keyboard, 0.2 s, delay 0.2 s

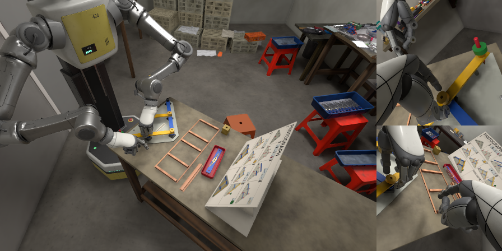R -231 714 467, 0 100 0, 99 0 16, 0, tips 27 86 101, 31 119 131, 6 44 70, -11 41 63. L -190 760 620, -1 100 0, 18 0 98, 19, tips 15 -26 134, 16 -76 135, 7 -47 80, -11 -44 71. Base. Camera 822, 2 75 66, 100 -3 0

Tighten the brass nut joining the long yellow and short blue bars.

L> q8
